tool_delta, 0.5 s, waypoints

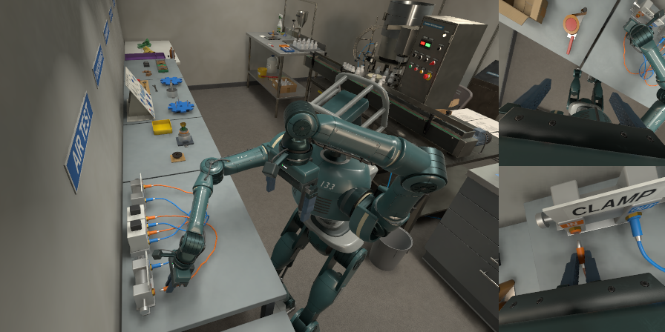R -227 902 553, -40 91 -13, -34 -1 94, 12. L 110 451 503, 0 100 0, -59 0 81, 110. Base. Camera 952, 3 58 82, 100 -5 0

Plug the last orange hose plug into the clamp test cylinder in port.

R513499503499501501488 L500500500 B500500500
